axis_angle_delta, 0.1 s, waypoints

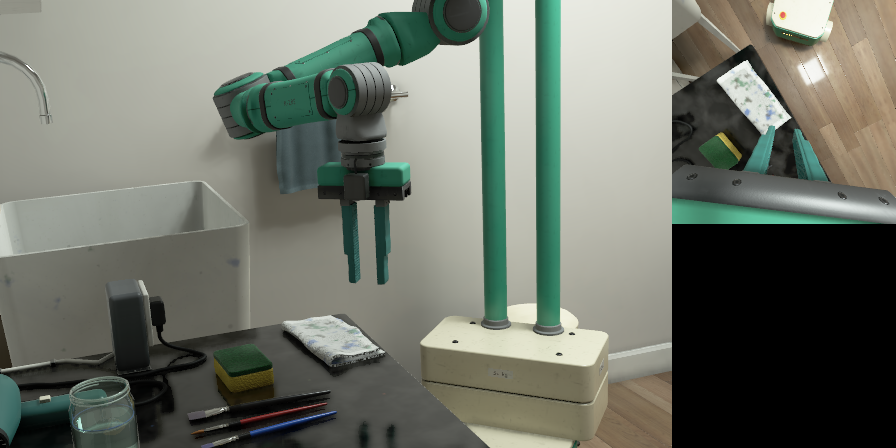R 572 42 869, 0 0 -100, -12 99 0, 32. Camera 1694 575 1247, -86 -45 -23, -45 89 -6

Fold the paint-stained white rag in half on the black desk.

position: 0.6 -2.4 2.3; rotation: -0.94 0.31 0.15 0.3
